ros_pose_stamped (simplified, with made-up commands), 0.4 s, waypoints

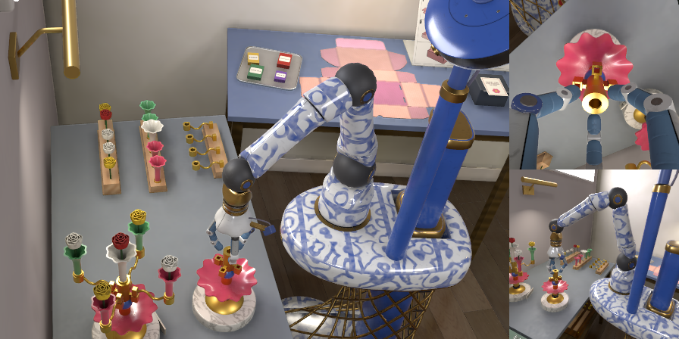R 385 218 228, 0 0 -100, 81 58 0, 39, tips 0 -27 147, 24 14 146, -24 14 146. Base. Camera 499 1289 1489, -10 -73 -68, -99 5 10
pose: {position: {x: 0.3851, y: 0.2182, z: 0.2276}, orientation: {x: 0.458, y: 0.889, z: 0.002, w: 0.001}}
gripper: {position: 0.0386}
thumb: {thumb_x: 0.0000, thumb_y: -0.0271, thumb_z: 0.1465}
index: {index_x: 0.0236, index_y: 0.0135, index_z: 0.1464}
middle: {middle_x: -0.0239, middle_y: 0.0139, middle_z: 0.1463}
base: {forward: 0.0000, left: 0.0000, turn_left: 0.000}

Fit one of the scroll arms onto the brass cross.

pose: {position: {x: 0.3841, y: 0.1982, z: 0.2676}, orientation: {x: 0.453, y: 0.892, z: 0.001, w: 0.000}}
thumb: {thumb_x: 0.0000, thumb_y: -0.0274, thumb_z: 0.1466}
index: {index_x: 0.0235, index_y: 0.0136, index_z: 0.1464}
middle: {middle_x: -0.0232, middle_y: 0.0141, middle_z: 0.1463}
base: {forward: 0.0000, left: 0.0001, turn_left: 0.000}
